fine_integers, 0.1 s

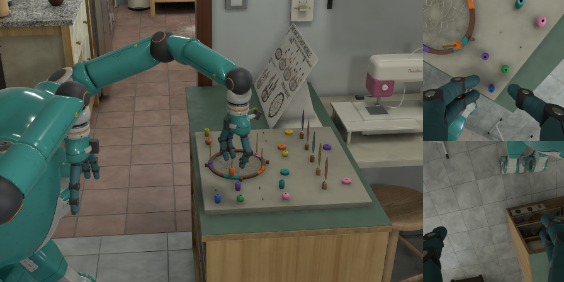R 262 -238 1055, 0 0 -100, 0 100 0, 126, tips 0 -75 146, 12 74 147, -12 74 147. L 600 78 974, -2 1 -100, 65 -76 -2, 38, tips 0 29 146, 12 -27 146, -12 -27 146. Base. Camera 674 -1415 1826, -8 88 -47, 100 9 -1
26195,-23812,105468,-17,-31412,-1,12610,0,-7489,14559,1152,7363,14674,-1151,7363,14674,59974,7764,97421,-29340,-10859,305,3839,0,2858,14559,1152,-2679,14622,-1151,-2702,14649,0,0,0

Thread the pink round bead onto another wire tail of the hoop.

26195,-23790,105472,-17,-31412,-8,12610,0,-7487,14559,1151,7360,14675,-1151,7360,14675,60305,5105,93521,-29102,-11939,216,3856,0,2783,14547,1152,-2690,14616,-1152,-2712,14643,-4,3,0
